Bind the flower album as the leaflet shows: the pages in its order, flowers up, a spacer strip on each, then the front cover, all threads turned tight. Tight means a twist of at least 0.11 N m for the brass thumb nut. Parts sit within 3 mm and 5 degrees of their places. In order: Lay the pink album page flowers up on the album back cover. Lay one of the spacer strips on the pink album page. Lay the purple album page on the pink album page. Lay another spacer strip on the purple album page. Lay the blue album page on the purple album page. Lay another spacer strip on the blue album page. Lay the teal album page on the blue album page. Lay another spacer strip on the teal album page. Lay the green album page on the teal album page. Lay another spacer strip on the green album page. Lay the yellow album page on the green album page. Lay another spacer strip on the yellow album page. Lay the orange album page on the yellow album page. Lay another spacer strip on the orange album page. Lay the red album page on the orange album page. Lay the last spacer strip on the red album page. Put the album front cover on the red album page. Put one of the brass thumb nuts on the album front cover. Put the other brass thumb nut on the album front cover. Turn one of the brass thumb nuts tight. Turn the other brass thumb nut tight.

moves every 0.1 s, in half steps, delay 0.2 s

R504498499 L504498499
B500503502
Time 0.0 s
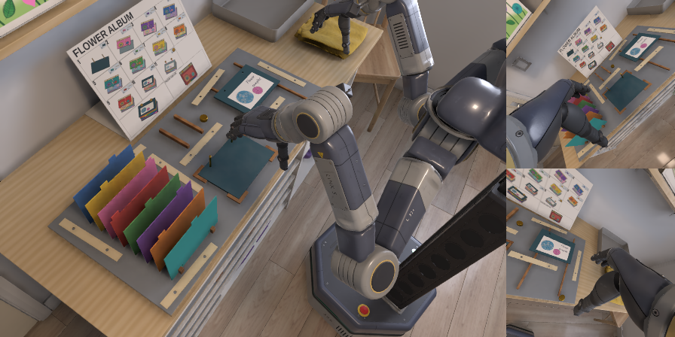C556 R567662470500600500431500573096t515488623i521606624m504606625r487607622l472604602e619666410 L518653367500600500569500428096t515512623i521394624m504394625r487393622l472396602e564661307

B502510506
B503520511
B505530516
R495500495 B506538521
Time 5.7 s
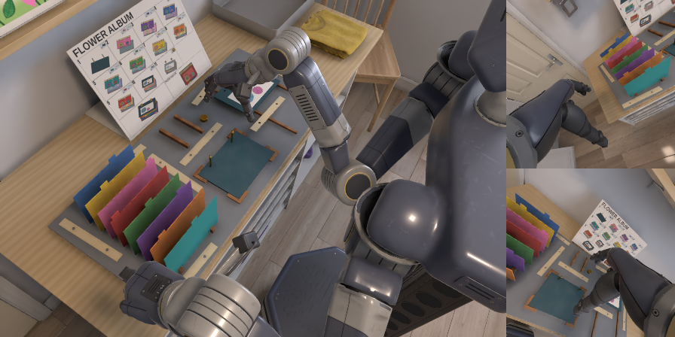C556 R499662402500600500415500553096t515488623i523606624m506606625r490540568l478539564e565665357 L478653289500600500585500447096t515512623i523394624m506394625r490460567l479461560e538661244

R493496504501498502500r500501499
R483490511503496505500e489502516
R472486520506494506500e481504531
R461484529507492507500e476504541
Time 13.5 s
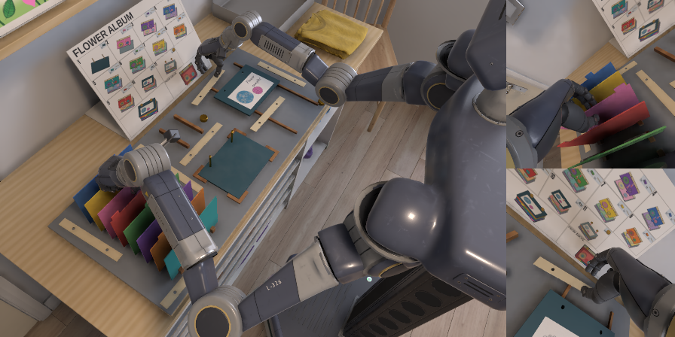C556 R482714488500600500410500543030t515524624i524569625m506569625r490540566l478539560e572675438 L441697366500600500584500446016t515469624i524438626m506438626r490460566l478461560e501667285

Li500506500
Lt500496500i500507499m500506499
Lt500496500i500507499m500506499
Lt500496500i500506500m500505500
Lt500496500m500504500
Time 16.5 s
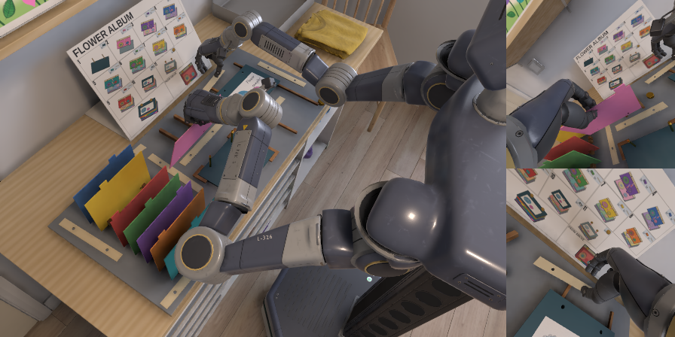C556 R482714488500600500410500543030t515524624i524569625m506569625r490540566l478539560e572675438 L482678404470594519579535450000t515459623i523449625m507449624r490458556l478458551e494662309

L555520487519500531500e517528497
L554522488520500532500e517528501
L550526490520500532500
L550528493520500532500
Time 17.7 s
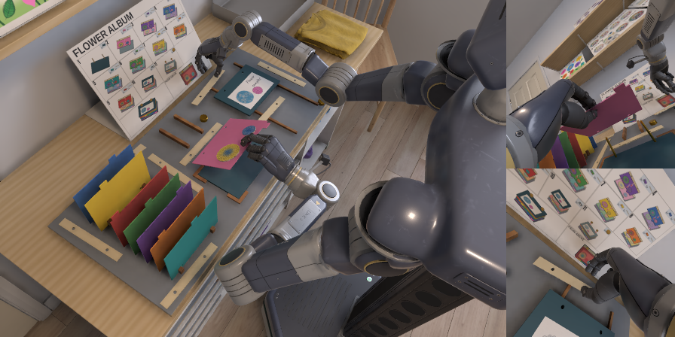C556 R482714488500600500410500543030t515524624i524569625m506569625r490540566l478539560e572675438 L513695400421534550529594482000t515459623i523449625m507449624r490458556l478458551e512688310

L515516498508500514500e526518500
L506508499e513508499
hold
L502498499
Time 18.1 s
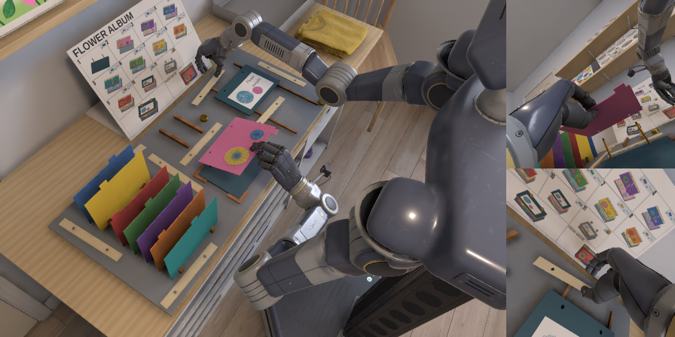C556 R482714488500600500410500543030t515524624i524569625m506569625r490540566l478539560e572675438 L518700400416516553513599492000t515459623i523449625m507449624r490458556l478458551e521695310

hold
R503500498 L502500499501500502500
R504512495 L501510497503502505500
R506526494 L501518497505502508500e514510496
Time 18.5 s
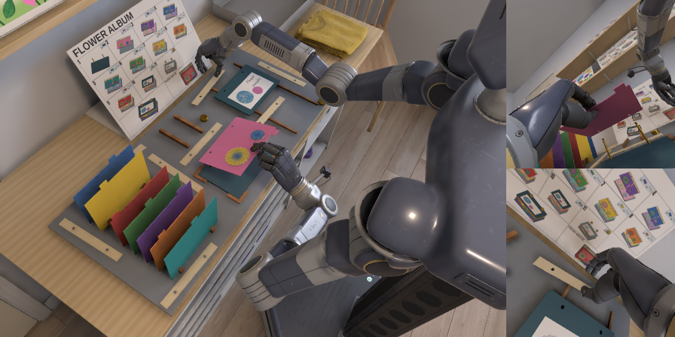C556 R482714488500600500410500543030t515524624i524569625m506569625r490540566l478539560e572675438 L518700400417515553513599492000t515459623i523449625m507449624r490458556l478458551e522695310

R504534495 L502524499506502510500e523516495
R502536496 L502528499505502511500e525516499
R502534496 L502526499505502511500e523512500
R503526498 L503522498505502508500e522512501
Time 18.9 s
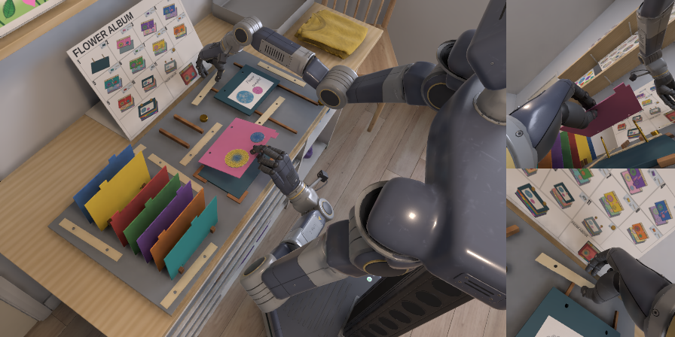C556 R483719488500600500410500543030t515524624i524569625m506569625r490540566l478539560e573677437 L518704400417509554507600495000t515459623i523449625m507449624r490458556l478458551e524697310

R503514498 L503514498503502505500e520510497
Rt500504500i500497500m500496500 L502508499e515508493
Rt500505500i500496500 L499506498e514506492
Rt500505500m500495500 L501504497e514506492
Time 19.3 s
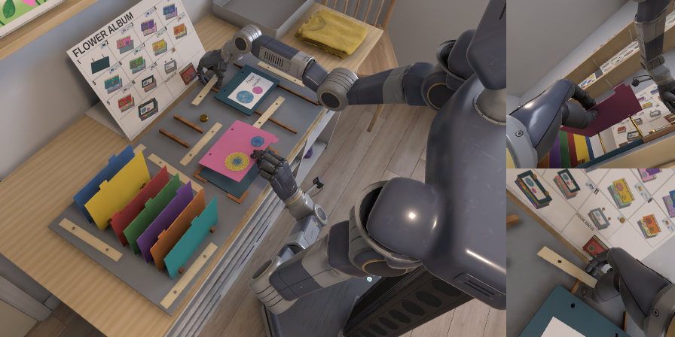C556 R483725488500600500410500543030t515524624i524569625m506569625r490540566l478539560e573678437 L519708400417501556500600498000t515459623i523449625m507449624r490458556l478458551e529699309

Rt500506500i500496500m500495500 Le512506493
Ri500496500m500495500 L497500499
Rt500507499i500496500m500495500 L499500498
Rt500503499i500501500m501500500 L502500496
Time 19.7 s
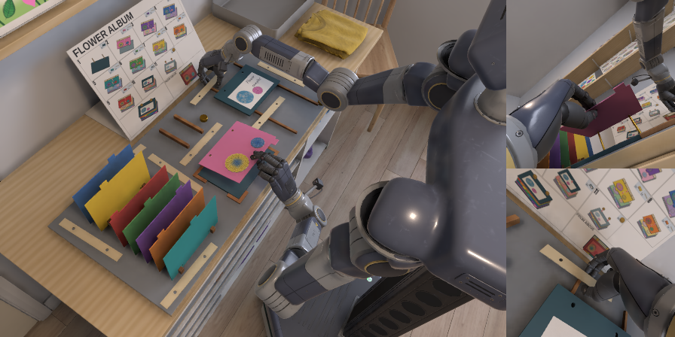C556 R483725487500600500410500543022t515527625i524565625m506563625r490540566l478539560e573678437 L519709400417502556500600498000t515459623i523449625m507449624r490458556l478458551e532701307

Rt500508498i500499500m500499499r500500499l501500499
Rt501511497i499498499m500497498r500500497l501500497 L503500498
L504500500
Ri499497499r500500497l501500497
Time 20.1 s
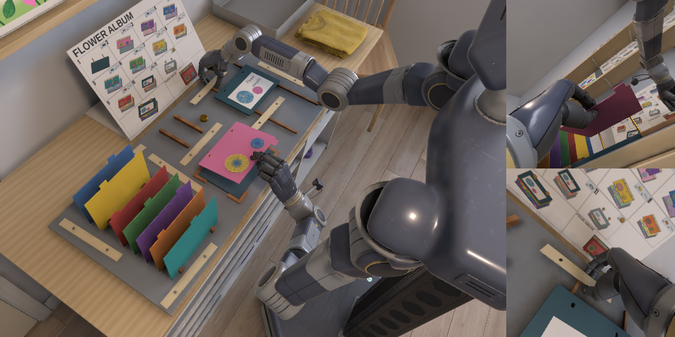C556 R483725487500600500410500543020t515528625i524564625m507562625r490540566l479539560e573678437 L519710400417502556500600498000t515459623i523449625m507449624r490458556l478458551e532701307

Rr500500497l501500497 L503500501
Rr500500497 L501500502t505466481i495521489r500499500
Rr500500497l500501498 L500500500
L499500498
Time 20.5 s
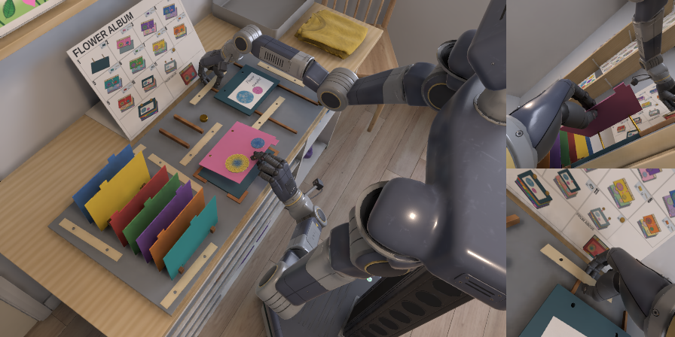C556 R483725487500600500410500543018t515529624i523564625m507562625r490540562l479539556e573678437 L519710400417502556500600498000t515459623i523449625m507449624r490458556l478458551e533701307

L499502498i494520490m498516491e507502496
Ri500497499r500501498l500501499 L501504497
hold
Li494518490
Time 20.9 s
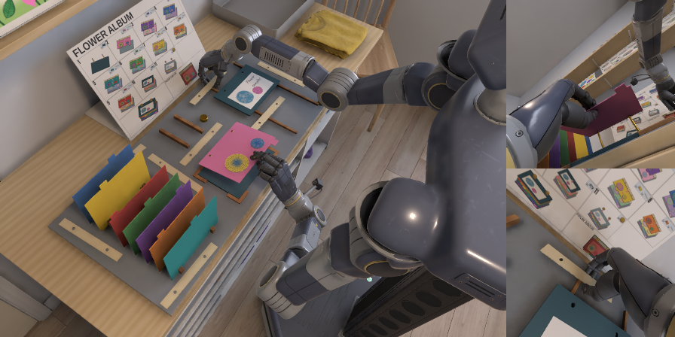C556 R483725487500600500410500543018t515529624i523564625m507562625r490540559l479540554e573678437 L519710400417501556500600498000t515459623i524449625m507449624r490457556l478458551e533701307

Rt500508498m499496498r499501499l500501499
hold
Li495520490
hold
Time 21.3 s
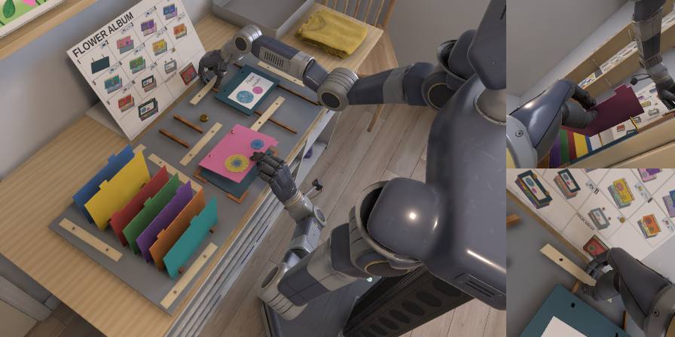C556 R483725487500600500410500543018t515529624i523564625m506562625r490541558l479541553e573678437 L519711400417502556501600498000t515459623i523449625m506448625r490457556l478458551e534701307

hold
hold
L501500497
hold
